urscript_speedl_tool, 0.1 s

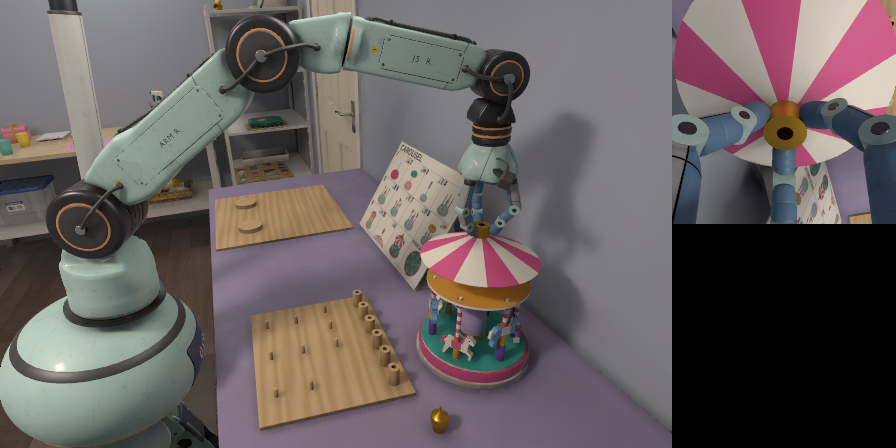R 240 337 687, 0 100 0, -85 0 52, 25, tips 0 -20 147, 18 11 146, -18 11 146. Base. Camera 616, -2 42 91, 100 5 0

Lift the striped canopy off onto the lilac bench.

speedl(in_tool([-0.017, 0.028, -0.127, 0.00, 0.00, 0.00]), a=5)
rq_move(237)
set_thumb([0.000, 0.011, -0.007])
set_index([-0.010, 0.000, 0.000])
set_middle([0.000, -0.009, 0.000])
set_base([0.000, 0.000, 0.00])
